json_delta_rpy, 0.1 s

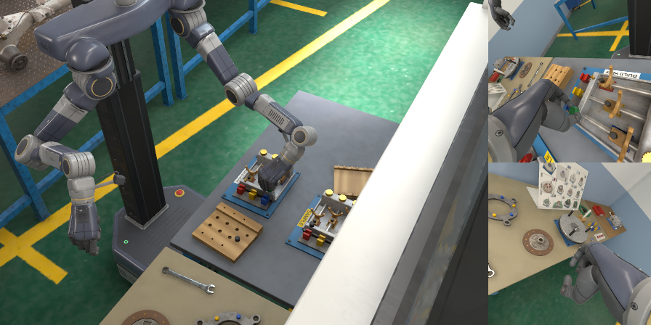R 356 -521 221, 0 0 -100, 67 -75 0, 10, tips 18 29 106, 18 65 108, 6 43 74, -10 40 66, -21 39 59. L 542 51 71, 0 0 -100, 50 87 0, 8, tips 24 -30 124, 16 -62 125, 6 -45 62, -10 -43 56, -22 -42 51. Base. Camera 1179 -912 1358, -43 56 -71, 80 60 -2

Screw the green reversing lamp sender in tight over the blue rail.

{"left": {"position": {"x": -0.1, "y": -0.1, "z": 6.3}, "grip": 0.15, "thumb": {"thumb_x": -2.1, "thumb_y": 3.3, "thumb_z": 0.0}, "index": {"index_x": -0.5, "index_y": -2.4, "index_z": 0.0}, "middle": {"middle_x": 0.0, "middle_y": 0.5, "middle_z": 2.5}, "ring": {"ring_x": -0.4, "ring_y": 0.7, "ring_z": 1.9}, "little": {"little_x": 0.3, "little_y": 1.0, "little_z": 1.4}}}
